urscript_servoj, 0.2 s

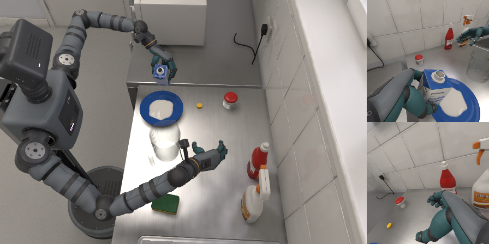R joints 58 28 -37 73 -102 54 -143, 607 -44 145, -3 82 -58, 100 4 0, 81, tips 15 -1 124, 21 95 126, 4 95 126, -12 95 122, -27 96 106. L joints 67 95 -68 108 117 -48 8, 411 294 130, -4 -51 -86, -100 9 -1, 48, tips 16 -14 125, 24 -77 126, 6 -77 125, -10 -43 56, -22 -42 51. Torso joints 755. Camera 545 -541 1059, -3 54 -84, 100 5 -1
servoj([1.0066, 0.4876, -0.6518, 1.2731, -1.7799, 0.9465, -2.4962]) # right
rq_move(41) # right
set_thumb([0.015, -0.001, 0.124]) # right
set_index([0.021, 0.095, 0.126]) # right
set_middle([0.004, 0.095, 0.126]) # right
set_ring([-0.012, 0.095, 0.122]) # right
set_little([-0.027, 0.096, 0.106]) # right
servoj([1.1778, 1.6559, -1.1854, 1.8868, 2.0486, -0.8300, 0.1432]) # left
rq_move(127) # left
set_thumb([0.016, -0.014, 0.125]) # left
set_index([0.024, -0.077, 0.126]) # left
set_middle([0.006, -0.077, 0.125]) # left
set_ring([-0.010, -0.043, 0.056]) # left
set_little([-0.022, -0.042, 0.051]) # left
set_torso([0.755])

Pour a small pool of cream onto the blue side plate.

servoj([1.2643, 1.7555, -1.3098, 1.9101, 2.0934, -0.7464, 0.1803]) # left
rq_move(166) # left
set_thumb([0.019, -0.057, 0.110]) # left
set_index([0.022, -0.053, 0.120]) # left
set_middle([0.005, -0.053, 0.117]) # left
set_ring([-0.011, -0.043, 0.056]) # left
